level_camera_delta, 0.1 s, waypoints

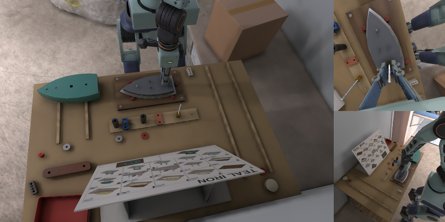R 41 676 490, 0 100 0, -12 0 99, 16. Base. Camera 747, 7 89 46, 100 -7 0

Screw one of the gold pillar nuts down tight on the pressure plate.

R499501500500595500492 B500500500
